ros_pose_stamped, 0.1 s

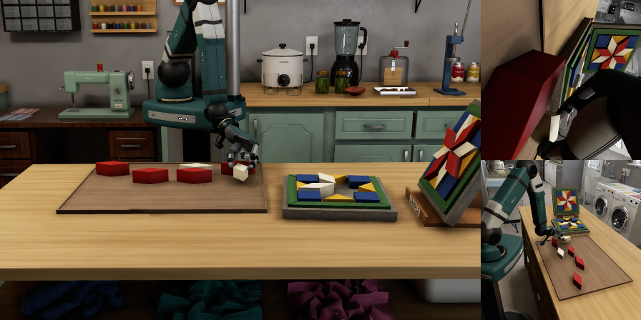R 328 445 55, 79 29 -53, -34 94 0, 23, tips 15 19 124, 15 71 126, 7 43 69. Base. Camera 1630 1239 506, -82 -50 -27, -52 85 -1
pose: {position: {x: 0.3282, y: 0.4447, z: 0.0553}, orientation: {x: -0.152, y: 0.862, z: 0.086, w: 0.476}}
gripper: {position: 0.0228}
thumb: {thumb_x: 0.0153, thumb_y: 0.0193, thumb_z: 0.1242}
index: {index_x: 0.0148, index_y: 0.0709, index_z: 0.1257}
middle: {middle_x: 0.0066, middle_y: 0.0433, middle_z: 0.0694}
base: {forward: 0.0000, left: 0.0000, turn_left: 0.000}

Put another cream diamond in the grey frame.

pose: {position: {x: 0.3306, y: 0.4680, z: 0.0832}, orientation: {x: -0.157, y: 0.867, z: 0.086, w: 0.465}}
gripper: {position: 0.0078}
thumb: {thumb_x: 0.0153, thumb_y: 0.0230, thumb_z: 0.1246}
index: {index_x: 0.0152, index_y: 0.0680, index_z: 0.1251}
middle: {middle_x: 0.0065, middle_y: 0.0433, middle_z: 0.0693}
